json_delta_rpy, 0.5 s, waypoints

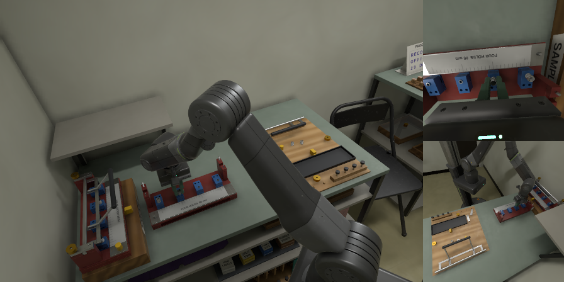R 637 -64 78, 0 0 -100, 59 80 0, 13. Base. Camera 107 386 851, 47 -62 -63, -84 -54 -10

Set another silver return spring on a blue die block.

{"arm": {"position": {"x": 2.1, "y": 1.4, "z": -1.6}, "rotation": {"roll": -0.2, "pitch": -0.1, "yaw": 0.5}, "grip": 0.00}, "base": {"forward": 0.0, "left": 0.2, "turn_left": 0.0}}
